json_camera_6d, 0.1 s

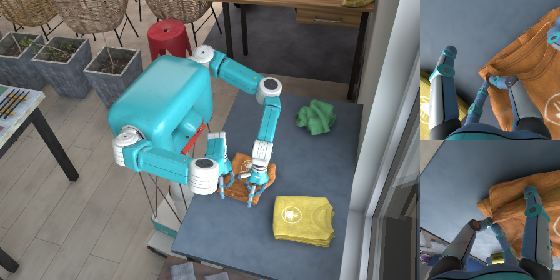R 60 184 1619, 15 85 51, 98 -6 -19, 0, tips 0 -1 123, 76 0 122, 0 12 122, -75 0 122. L 178 212 1576, -7 82 57, -92 -27 27, 0, tips 0 8 122, 75 0 122, 0 -2 123, -87 0 116. Base. Camera 1369, -12 -66 -74
{"right": {"position": [0.060, 0.184, 1.619], "rotation": [0.133, -0.523, 0.842, 0.980, -0.059, -0.191], "gripper": 0.000, "thumb": [0.000, -0.001, 0.123], "index": [0.076, 0.000, 0.122], "middle": [0.000, 0.012, 0.122], "ring": [-0.075, 0.000, 0.122]}, "left": {"position": [0.178, 0.212, 1.576], "rotation": [-0.373, 0.506, -0.777, -0.925, -0.268, 0.270], "gripper": 0.000, "thumb": [0.000, 0.008, 0.122], "index": [0.075, 0.000, 0.122], "middle": [0.000, -0.002, 0.123], "ring": [-0.087, 0.000, 0.116]}, "base": [0.000, 0.000, 0.000]}

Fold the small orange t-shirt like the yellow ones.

{"right": {"position": [0.053, 0.194, 1.610], "rotation": [0.133, -0.509, 0.850, 0.981, -0.056, -0.187], "gripper": 0.000, "thumb": [0.000, 0.028, 0.096], "index": [0.076, 0.000, 0.122], "middle": [0.000, -0.028, 0.085], "ring": [-0.075, 0.000, 0.122]}, "left": {"position": [0.171, 0.222, 1.568], "rotation": [-0.371, 0.485, -0.792, -0.924, -0.274, 0.265], "gripper": 0.000, "thumb": [0.000, -0.021, 0.097], "index": [0.075, 0.000, 0.122], "middle": [0.000, 0.037, 0.079], "ring": [-0.085, 0.000, 0.117]}, "base": [0.000, 0.000, 0.000]}
